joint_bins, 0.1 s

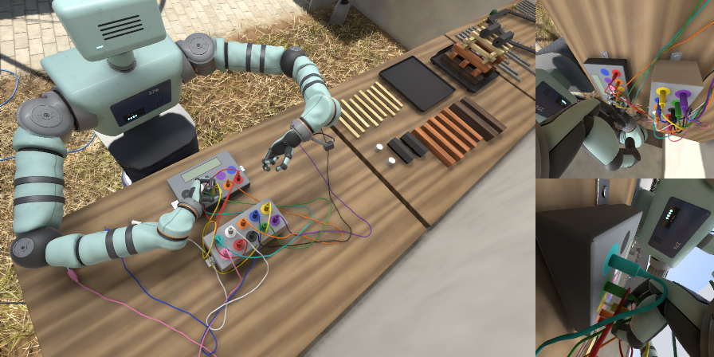R joints 79 53 -57 100 -53 66 19, 483 19 892, 23 87 -43, -95 29 10, 2, tips 14 28 90, 15 47 92, 5 38 52. L joints 91 70 -52 89 -61 82 -26, 590 110 1030, 41 -91 -9, 68 24 69, 11, tips 14 -23 90, 14 -56 91, 6 -37 62. Torso joints 119. Base. Camera 758 -167 1584, -25 41 -88, 68 72 14

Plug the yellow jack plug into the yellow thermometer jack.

127 128 128 128 128 128 127 0 128 128 128 128 128 128 128 128 128 128 128 128 128 128 128 128 33 128 128 128 128 128 128 128 128 128 128 128 128 128
